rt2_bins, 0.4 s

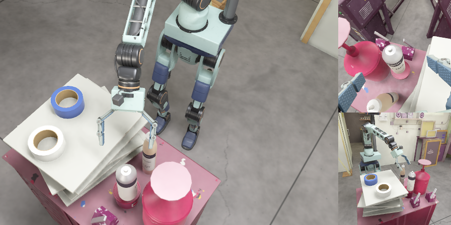R 779 112 311, 59 28 -76, 42 -91 0, 138. Camera 1181 398 1259, -51 -20 -84, -46 88 7

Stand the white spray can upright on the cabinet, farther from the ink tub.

0 148 142 100 128 128 129 74
